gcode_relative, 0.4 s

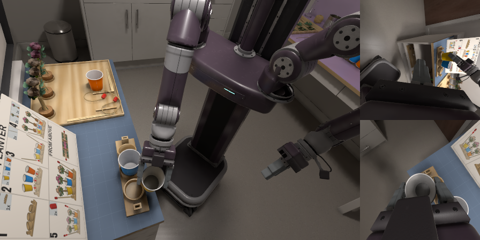R 507 67 142, 44 26 -86, 61 -79 7, 72. L 246 327 180, 64 -31 -70, 45 -59 67, 0. Base. Camera 729 242 762, -58 -34 -75, -64 76 15

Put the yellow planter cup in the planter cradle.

T1 G91 G1 X37.7 Y-26.7 Z-11.2 A0.2 B-0.6 C0.5 S72.0
T2 G91 G1 X0.8 Y0.2 Z-0.3
